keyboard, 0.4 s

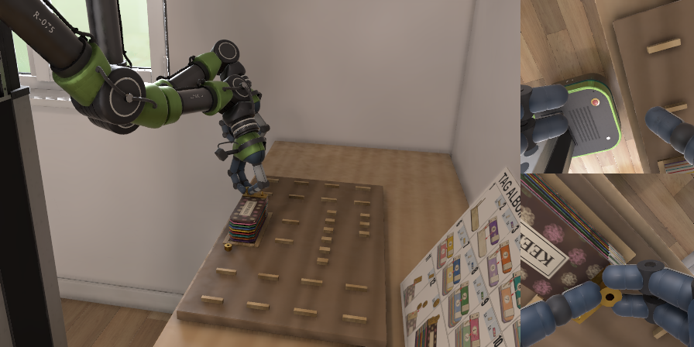R -23 504 1134, -1 100 2, -62 -2 78, 3, tips 0 -12 127, 12 6 129, -12 9 130. L -38 451 1356, 0 100 0, 84 0 -55, 53, tips 0 36 133, 12 -35 134, -12 -35 134. Base. Camera 583, 0 37 93, 100 -1 0

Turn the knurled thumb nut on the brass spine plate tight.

R> d1 w1 q12 z7 thumb 0 -9 3 index 0 6 2 middle 0 8 2
